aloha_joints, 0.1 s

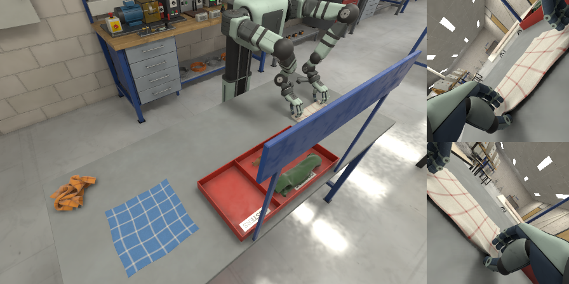R joints 86 -5 46 105 77 62 36, 442 -31 20, 26 0 -97, 97 0 26, 26, tips 13 20 104, 18 59 105, 4 58 106, -10 59 102. L joints 100 11 16 121 16 71 -4, 440 169 19, 25 -1 -97, -97 0 -25, 26, tips 13 -20 104, 18 -59 105, 4 -59 105, -10 -59 102. Torso joints 834. Base. Camera 963 -925 770, -58 39 -72, 56 83 -1
[1.750, 0.184, 0.284, 2.107, 0.275, 1.239, -0.061, 0.33, 0.013, -0.020, 0.104, 0.018, -0.059, 0.105, 0.004, -0.059, 0.105, -0.010, -0.059, 0.102, 1.503, -0.096, 0.810, 1.836, 1.351, 1.086, 0.635, 0.32, 0.013, 0.020, 0.104, 0.018, 0.059, 0.105, 0.004, 0.058, 0.106, -0.010, 0.059, 0.102, 0.834, 0.000, 0.000, 0.000]

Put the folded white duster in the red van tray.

[1.805, 0.211, 0.306, 2.139, 0.303, 1.179, -0.068, 0.37, 0.013, -0.018, 0.104, 0.018, -0.061, 0.105, 0.004, -0.061, 0.105, -0.010, -0.061, 0.102, 1.576, -0.095, 0.804, 1.880, 1.294, 1.012, 0.609, 0.32, 0.013, 0.020, 0.104, 0.018, 0.060, 0.105, 0.004, 0.058, 0.106, -0.010, 0.059, 0.102, 0.835, 0.000, 0.000, 0.000]
